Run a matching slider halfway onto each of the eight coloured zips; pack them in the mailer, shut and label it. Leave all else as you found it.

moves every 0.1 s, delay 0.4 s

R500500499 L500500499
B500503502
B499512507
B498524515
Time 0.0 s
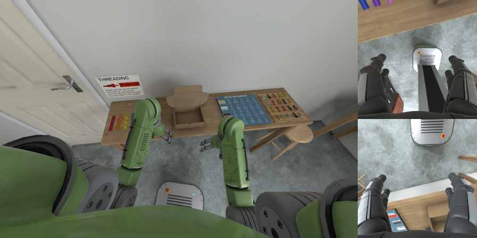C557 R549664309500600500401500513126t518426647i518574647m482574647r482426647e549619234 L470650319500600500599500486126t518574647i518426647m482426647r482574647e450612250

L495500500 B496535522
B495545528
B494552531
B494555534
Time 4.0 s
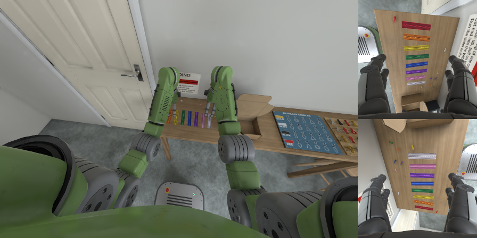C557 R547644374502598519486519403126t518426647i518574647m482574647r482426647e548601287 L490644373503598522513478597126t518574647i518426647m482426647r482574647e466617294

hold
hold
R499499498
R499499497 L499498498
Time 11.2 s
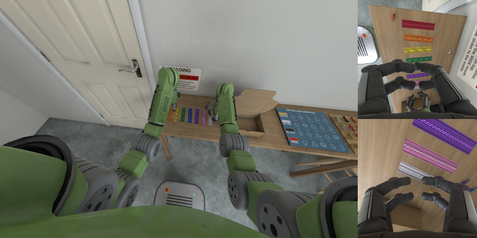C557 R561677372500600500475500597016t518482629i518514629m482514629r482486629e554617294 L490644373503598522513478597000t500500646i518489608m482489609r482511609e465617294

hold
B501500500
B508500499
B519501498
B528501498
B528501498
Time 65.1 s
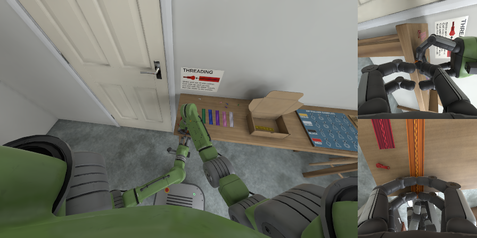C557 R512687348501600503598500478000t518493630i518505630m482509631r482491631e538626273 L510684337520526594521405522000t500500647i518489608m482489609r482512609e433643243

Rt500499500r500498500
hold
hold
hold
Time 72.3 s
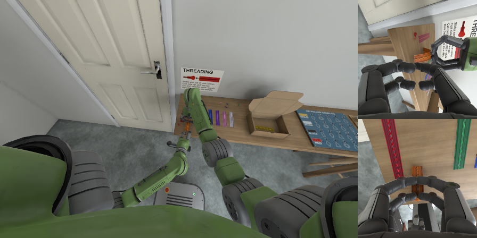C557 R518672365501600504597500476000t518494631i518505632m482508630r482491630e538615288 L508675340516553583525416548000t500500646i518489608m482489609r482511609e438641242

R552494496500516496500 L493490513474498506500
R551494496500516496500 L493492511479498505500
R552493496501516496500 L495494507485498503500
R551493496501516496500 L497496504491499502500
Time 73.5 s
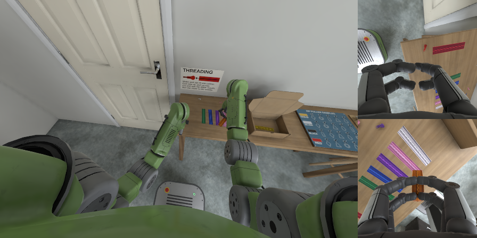C557 R584661361517599499556490418000t518494631i518505632m482508630r482491630e560613287 L502668349503597526529474592000t500500646i518489608m482489609r482512609e462633270

R550493496503516495500
R550493496504515495500
R551493496504515495500
R551493496504516495500
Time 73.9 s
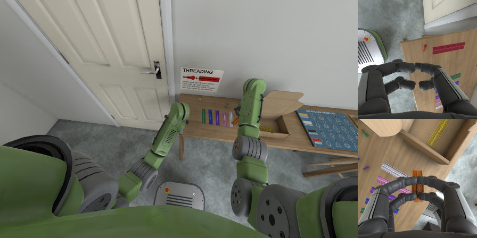C557 R607658360523597498534490406000t518494631i518505632m482508630r482491630e568610290 L502669349503597526529474592000t500500646i518489608m482489609r482512609e462633270

R550493496504516495500
R548495497504515495500
R541506497504512496500
R530520497504509497500
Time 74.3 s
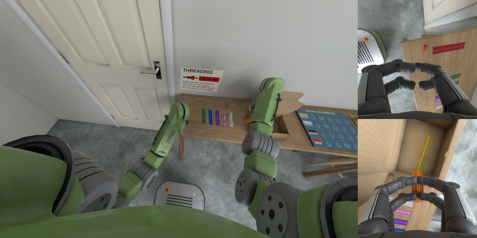C557 R630656358528596496510493401000t518494631i518505632m482508630r482491630e578607293 L502669349503597526529474592000t500500646i518489608m482489609r482512609e462633270

R515532499
R503538500501501498500
R498536500
R497532500
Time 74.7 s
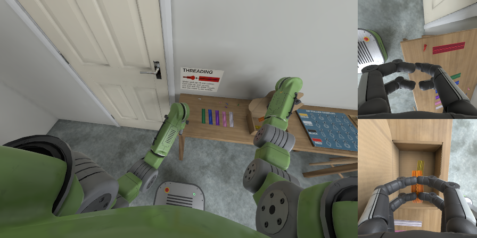C557 R650657357533594495488499401000t518494631i518505632m482508630r482491630e587603296 L501669349503597526529474592000t500500646i518489608m482489609r482512609e461633270

R497525499
R497519499
R498515499
R498513499
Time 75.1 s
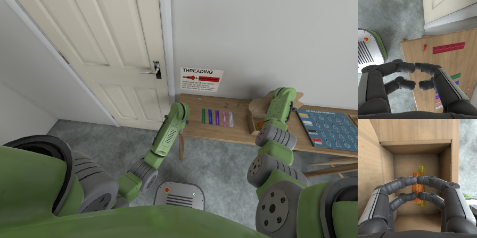C557 R653673357534594495485500401000t518494631i518505632m482508630r482491630e588606296 L501669349503597526529474592000t500500646i518489608m482489609r482512609e461633270

R498507499
hold
R499498499t500502497i500496496m500497498r500503498
Rt500496499i500503498m500502500r500499500
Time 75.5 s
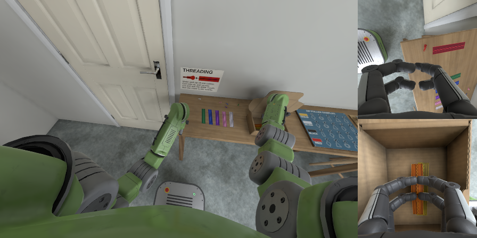C557 R653682357534594495486500401000t518494631i518505632m482508630r482491630e589606297 L501669349503597526529474592000t500500646i518489608m482489609r482512609e461633270

Rt500493500i500508499m500505500r500496500
Rt500493500i500508499m500506500r500495500
Ri500506500
hold
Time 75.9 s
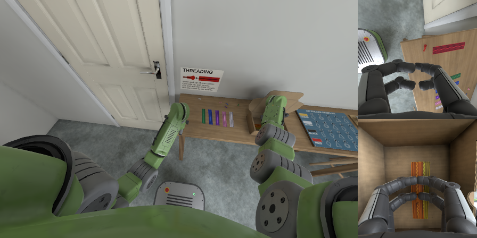C557 R653683357534594495486500401000t518493631i518505631m482508630r482491630e589606297 L501669349503597526529474592000t500500646i518489608m482489609r482512609e461633270

hold
hold
hold
hold
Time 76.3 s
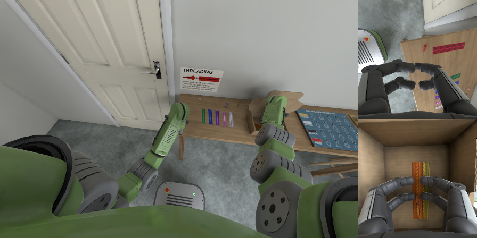C557 R653683357534594495486500401012t518486631i518514630m482514630r482486630e589606297 L501669349503597526529474592000t500500646i518489608m482489609r482512609e461633270

hold
R498498499
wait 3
R498490498 L491499501499499500500
R498480498 L481499503499498500500
R498468499 L470500505499497499500
R496460499499499501500t500498500i500503500m500502500r500497500 L461500506499495499500
R484463499497493502500t500497500 L455499507499495500500
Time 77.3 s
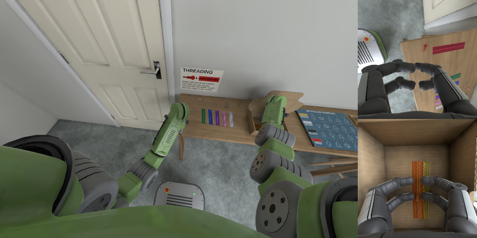C557 R653683357534594495486500401012t518486631i518514630m482514630r482486630e588607297 L501669349503597526529474592000t500500646i518489608m482489609r482512609e461633270

R470473500495487502500i500503500 L453499508499495501500
R457488501494481503500 L452499509499494501500
R449500502492477504500m500501500 L452500509499494500500
R446505502491475505500 L453500508499495500500
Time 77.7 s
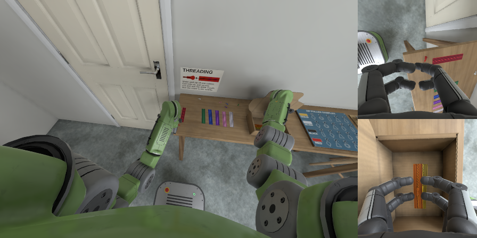C557 R652669357534594496488500401014t518485631i518515630m482515630r482485630e586607295 L487669352503597524524476594000t500500646i518489608m482489609r482512609e457633269

R446505502492474505500 L454499508499495501500
R445506502493474505500 L460499507499495501500
R445506502493475505500 L468499505499496501500
R446506501493475505500 L477499503
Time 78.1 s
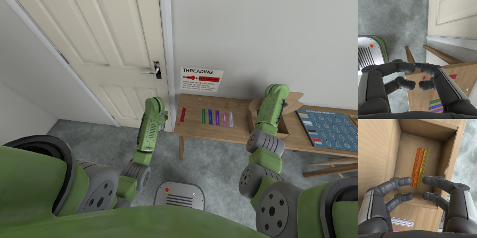C557 R633665358531595496518490402018t518483631i518517631m482517630r482483630e576611292 L466669356501597522516478596000t500500646i518489608m482489609r482512609e453632270

R447506501494474505500 L486500502500498501500
R448506502494474505500
R447506502494475505500 L499499499
R448505502495475504500
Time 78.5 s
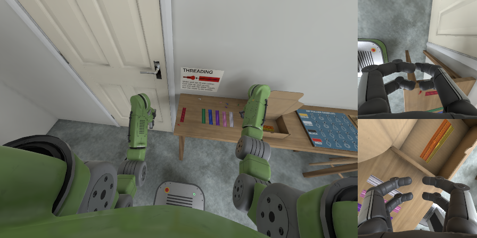C557 R609667359525597497555483418018t518483631i518517631m482517630r482483630e566615288 L450668359499598521510480597000t500500646i518489608m482489609r482512609e451631273

R447505501496475504500
R447505501496475505500
R448505502496474505500
R448505502496474504500
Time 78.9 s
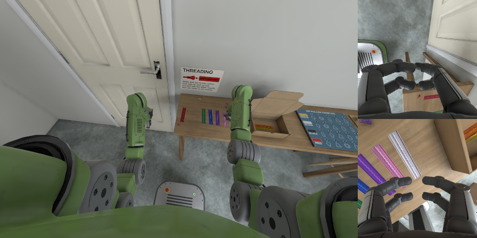C557 R586670360520598497583481447018t518483631i518517631m482517630r482483630e557616286 L448669359498598520509480598000t500500646i518489608m482489609r482512609e451631273

R448505502497474504500
R448505502497474505500
R448505502497475505500
R448505502498475504500
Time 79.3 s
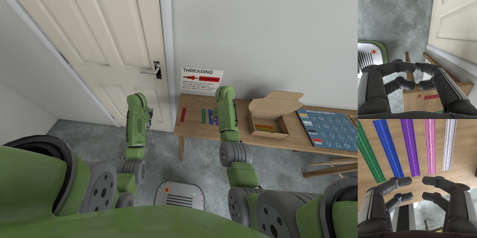C557 R559673362515599498598485490018t518483631i518517631m482517630r482483630e550615286 L448669359498598521509480598000t500500646i518489608m482489609r482512609e451631273

R448505501499474504500
R448505501499474505500
R448505502499474505500
R448504502499474504500
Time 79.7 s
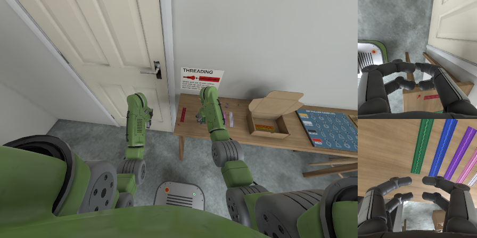C557 R539675363510599498597490524018t518483631i518517631m482517630r482483630e542614288 L448669359498598521509480598000t500500646i518489608m482489609r482512609e451631273

R450504502500475504500
R456504502500478504500
R464503501500482503500
R477501500501488502500
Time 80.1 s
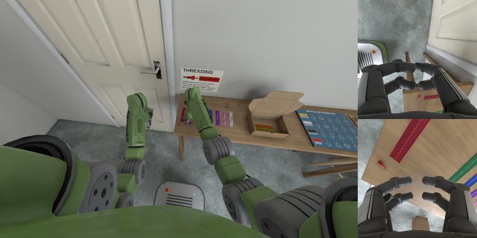C557 R515678364505600499579497561018t518483631i518517631m482517630r482483630e533612291 L448669359498598521509480598000t500500646i518489608m482489609r482512609e451631273

R488500499501493502500
R493500499501496502500
R494500500500497501500
R496500500500498501500
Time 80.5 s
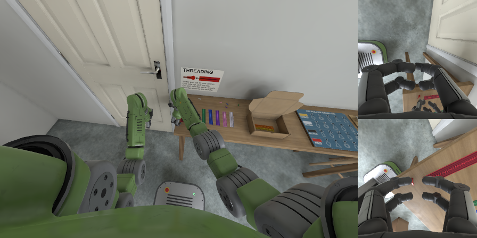C557 R497680365502600499557500582018t518483631i518517631m482517630r482483630e526609294 L448669359498598521509480598000t500500646i518489608m482489609r482512609e451631273

hold
hold
hold
hold
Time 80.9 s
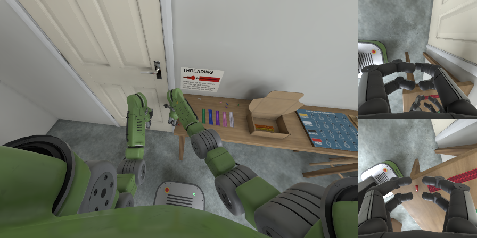C557 R493680365500600500551501586018t518483631i518517631m482517630r482483630e524609295 L448669359498598521509480598000t500500646i518489608m482489609r482512609e451631273

hold
R502499499 L501499499
R503500499
L502499499
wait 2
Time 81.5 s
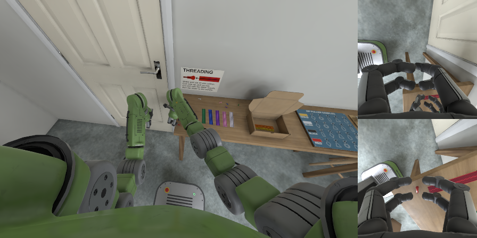C557 R493680365499600500551500586018t518483631i518517631m482517630r482483630e525609295 L448669359498598521509480598000t500500646i518489608m482489609r482512609e451631273

R502507497500501500500
R503513496500503499500
R503513497
R502509499501501500500
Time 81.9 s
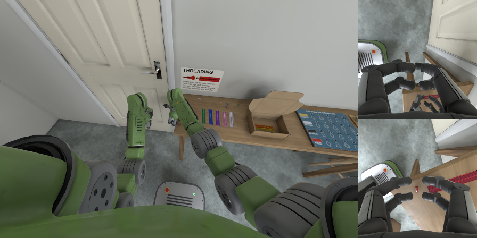C557 R494680365499600500551500586018t518483631i518517631m482517630r482483630e525609295 L449669359498598521509480598000t500500646i518489608m482489609r482512609e451631273

R501507498
R501505498
hold
hold
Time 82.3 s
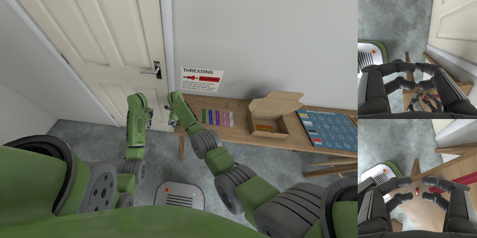C557 R495685364501600500554500584018t518483631i518517631m482517630r482483630e525611294 L449669359498598521509480598000t500500646i518489608m482489609r482512609e451631273

Rt500503500i500497500m500497500r500502500
Rt500505500i500495500m500495500r500505500
Rt500505500
Rt500504500i500495500m500495500r500505500
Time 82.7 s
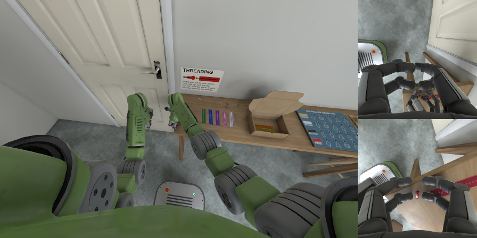C557 R495687364500600500554500584018t518483631i518517631m482517630r482483630e525612294 L449669359498598521509480598000t500500646i518489608m482489609r482512609e451631273

Rt500503500i500495500m500495500r500505500
Rt500503500i500495500m500495500r500505500
Rt500503500i500495500m500495500r500505500
Rt500504500i500495500m500499500r500501500
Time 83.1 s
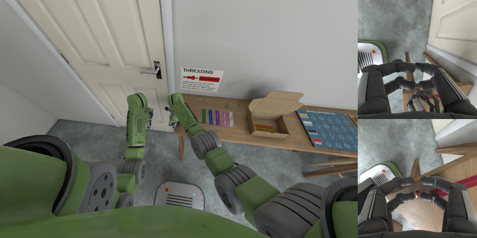C557 R495687364500600500554500584008t518488631i518512631m482512630r482488630e525612294 L449669359498598521509480598000t500500646i518489608m482489609r482512609e451631273

Rt500504500m500500499r500499500
Rt500502500i500499500m500499499r500501499
Rt500501499i500497498m500496498r500504498
Rt500500498r500505498
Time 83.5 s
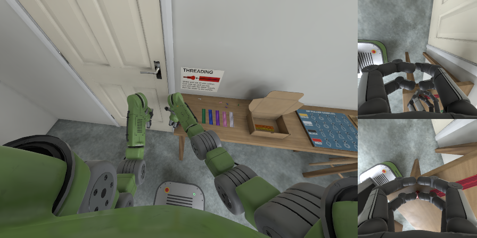C557 R495687364500600500554500584000t518492631i518506631m482509631r482491631e525612294 L449669359498598521509480598000t500500646i518489608m482489609r482512609e451631273

Rt500501498i500496497m500495498r500505498
Rr500505498
R501498499
R501493499i500497499
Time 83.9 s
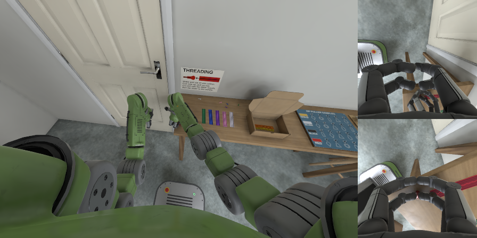C557 R495687364500600500554500584000t518493631i518506631m482509631r482491631e525612294 L449669359498598520509480598000t500500646i518489608m482489609r482512609e451631273

R503487499500502500500 L502499500
R514486497500508500500 L509499501502501500500
R527488494500515500500 L519501503503503499500
R540491492501521500500 L532502506505504499500
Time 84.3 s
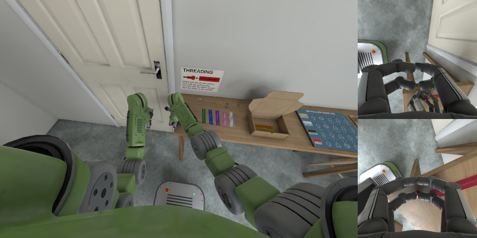C557 R495685364500600500554500584000t518492630i518505630m482509631r482491631e525611294 L449669359498598520509480598000t500500646i518489608m482489609r482512609e451631273

R548494491501526500500 L542502509507505499500
R550497490500528500500 L547503509507506499500
R550497491500528500500 L548504510508507499500
R549497491501528500500 L549504511509507499500
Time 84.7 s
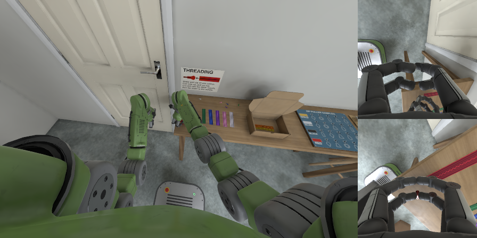C557 R506681363500600501570499571000t518492630i518505630m482509631r482491631e532614289 L457669361500597525512475596000t500500646i518489608m482489609r482512609e453633272

R549497490501528500500 L549504511509506499500
R549497490500528500500 L549504511508506499500
R548497491500527500500 L548504510508507499500
R542497493500524500500 L543503509508506500500
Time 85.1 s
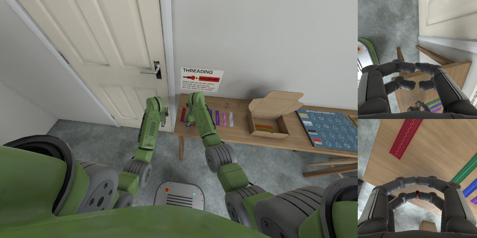C557 R527680359500600502594499535000t518492630i518505630m482509631r482491631e541619281 L477671366504593535521465591000t500500646i518489608m482489609r482512609e457635273

R533497494500519500500 L534502507507504500500
R522498495500513499500 L523502505504503499500
R512498497500507499500e504498498 L513500503503502499500
R505499498t500501499i500498498e502497499 L505500500
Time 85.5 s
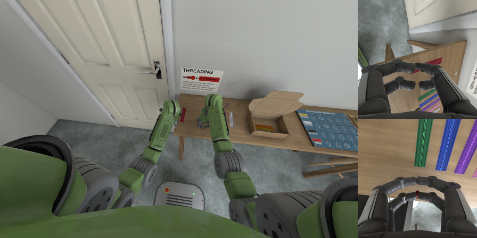C557 R549678355500600503600500492000t518492630i518505630m482509631r482491631e548622276 L500673372507588546530454583000t500500646i518489608m482489609r482512609e462635275

R501499498500501500500e500499500
Re500500500
Ri500498499
hold
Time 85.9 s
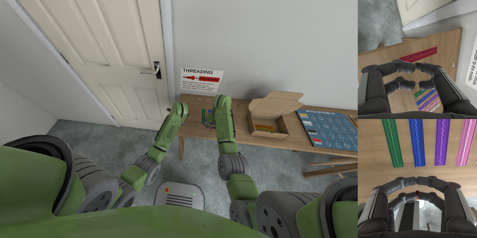C557 R554679354500600503598500482000t518492630i518505630m482509631r482491631e551622275 L505674373509587549531451581000t500500646i518489608m482489609r482512609e464636276

hold
R498500500 L499500500
L498500500
hold
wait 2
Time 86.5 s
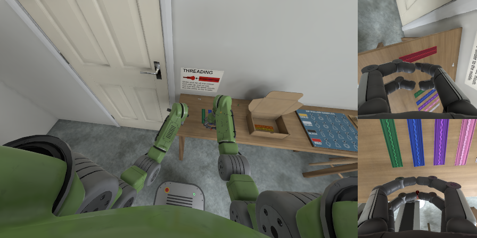C557 R554679354500600503598500482000t518492630i518505630m482509631r482491631e551622275 L505674373509587549531451581000t500500646i518489608m482489609r482512609e464636276

L500507498
L500516498
L500520499
L499519499
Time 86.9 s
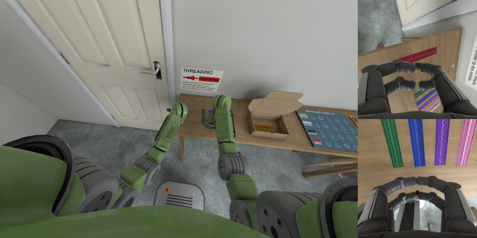C557 R554679354500600503598500482000t518492630i518505630m482509631r482491631e551622275 L505674374509587549531451581000t500500646i518489608m482489609r482512609e464636276

L499515498
L499509498
R499499499 L499504493
L497501485
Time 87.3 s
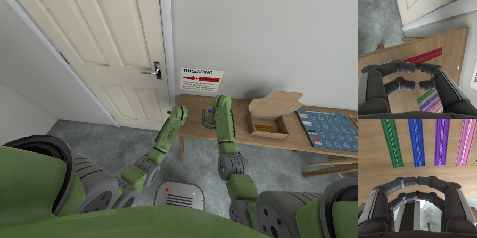C557 R554679354500600503598500482000t518492630i518505630m482509631r482491631e551622275 L505683373509587549531451581000t500500646i518489608m482489609r482512609e463637275

Rt500502500i500497499 L495501474t501499500
L494501465
L493501460t501498500
Rt500502499 L492501459
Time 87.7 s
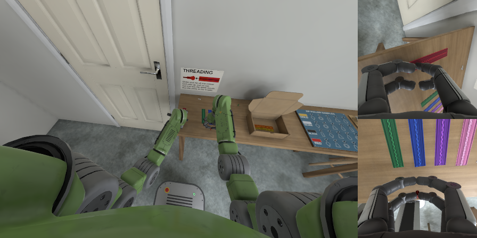C557 R554679354500600503598500482000t518492630i518505630m482509631r482491631e550622275 L504685371509586550531450581000t500501647i518489608m482489609r482512609e462638272

Rt500501499 L493501463t500497499
L494501470
L496501480t500497499
L498501489t500497499
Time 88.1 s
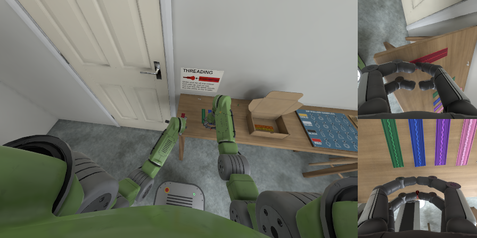C557 R554679354500600503598500482000t518492631i518505631m482509631r482491631e551622276 L502685355509586550531450581000t500502648i518489608m482489609r482512609e455640259

L499498494
L500494497
L500488498
R500499499 L499485497501500500500t500501500
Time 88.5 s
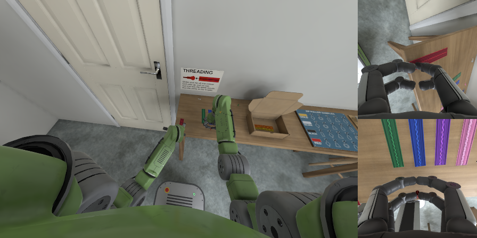C557 R554679355500600503598500482000t518492630i518505630m482509631r482491631e551622276 L500685346509586550531450581000t500500647i518489608m482489609r482512609e451641252

L498489488508500499500t500502500
L496495478516501497500
L494500469523501495500
L492504465527501495500
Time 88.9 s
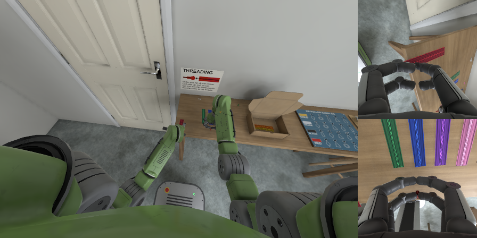C557 R554679354500600503598500482000t518492630i518505630m482509631r482491631e551622275 L500680345509586550531450581000t500498646i518489608m482489609r482512609e451640251

Ri500498499 L493506463528501495500
L494507464527502494500
L495506468524502494500
L497505473521502495500
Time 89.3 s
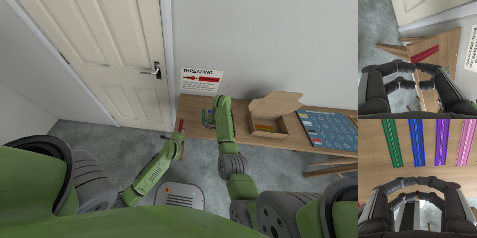C557 R554679355500600503598500482000t518492630i518505630m482509631r482491631e551622276 L497679335514566574529426561000t500500646i518489608m482489609r482512609e433639235

L499502481516502497500
L499501488510501498500
L499500493505500499500
hold
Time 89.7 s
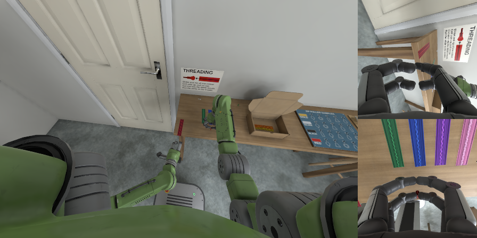C557 R554679355500600503598500482000t518492630i518505631m482509631r482491631e551622276 L495681321519535592523408531000t500500646i518489608m482489609r482512609e414635240

hold
hold
hold
hold
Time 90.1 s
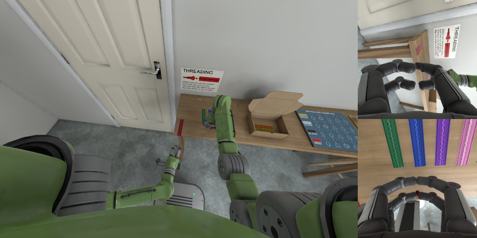C557 R554679355500600503598500482000t518492630i518505631m482509631r482491631e551622276 L495681318521526594522405522000t500500646i518489608m482489609r482512609e412635245

L501499499
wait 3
R491500498
R479500496
R467501494
R457501493t500501499 L500500499
